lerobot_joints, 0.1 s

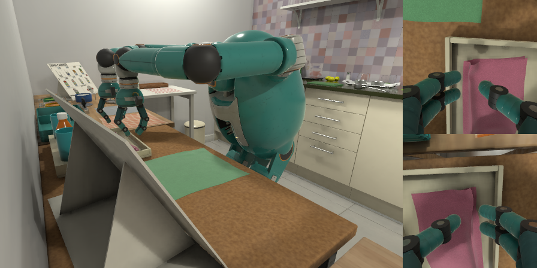R joints 93 65 -70 98 -90 86 50, 519 -219 886, 0 0 -100, -100 -7 0, 21, tips 0 -20 146, 12 19 147, -12 19 147. L joints 102 32 -71 85 -94 91 79, 496 -17 887, 0 -1 -100, 100 7 -1, 20, tips 0 19 145, 12 -18 146, -12 -19 146. Torso joints 431. Base. Camera 692 765 1138, -49 -81 -32, -86 51 1
{"right_j1.pos": 93.3, "right_j2.pos": 65.3, "right_j3.pos": -69.9, "right_j4.pos": 98.2, "right_j5.pos": -89.7, "right_j6.pos": 86.3, "right_j7.pos": 50.0, "right_grip.pos": 17, "right_thumb_x.pos": 0.0, "right_thumb_y.pos": -19.5, "right_thumb_z.pos": 145.7, "right_index_x.pos": 11.5, "right_index_y.pos": 18.8, "right_index_z.pos": 146.6, "right_middle_x.pos": -11.5, "right_middle_y.pos": 18.9, "right_middle_z.pos": 146.5, "left_j1.pos": 102.2, "left_j2.pos": 31.8, "left_j3.pos": -70.7, "left_j4.pos": 85.3, "left_j5.pos": -93.6, "left_j6.pos": 90.9, "left_j7.pos": 78.7, "left_grip.pos": 16, "left_thumb_x.pos": 0.0, "left_thumb_y.pos": 19.1, "left_thumb_z.pos": 145.3, "left_index_x.pos": 11.5, "left_index_y.pos": -18.2, "left_index_z.pos": 146.5, "left_middle_x.pos": -11.5, "left_middle_y.pos": -18.5, "left_middle_z.pos": 146.5, "t1.pos": 431.2, "forward.pos": 0.0, "left.pos": 0.0, "turn_left.pos": 0.0}

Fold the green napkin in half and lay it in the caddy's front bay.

{"right_j1.pos": 96.9, "right_j2.pos": 62.4, "right_j3.pos": -68.8, "right_j4.pos": 100.4, "right_j5.pos": -88.0, "right_j6.pos": 89.7, "right_j7.pos": 56.2, "right_grip.pos": 17, "right_thumb_x.pos": 0.0, "right_thumb_y.pos": -20.0, "right_thumb_z.pos": 145.3, "right_index_x.pos": 11.5, "right_index_y.pos": 18.8, "right_index_z.pos": 146.9, "right_middle_x.pos": -11.5, "right_middle_y.pos": 18.5, "right_middle_z.pos": 146.4, "left_j1.pos": 102.4, "left_j2.pos": 38.8, "left_j3.pos": -68.5, "left_j4.pos": 92.8, "left_j5.pos": -90.9, "left_j6.pos": 93.3, "left_j7.pos": 79.3, "left_grip.pos": 17, "left_thumb_x.pos": 0.0, "left_thumb_y.pos": 19.3, "left_thumb_z.pos": 145.4, "left_index_x.pos": 11.5, "left_index_y.pos": -18.4, "left_index_z.pos": 146.5, "left_middle_x.pos": -11.5, "left_middle_y.pos": -19.3, "left_middle_z.pos": 146.3, "t1.pos": 431.2, "forward.pos": 0.0, "left.pos": 0.0, "turn_left.pos": 0.0}
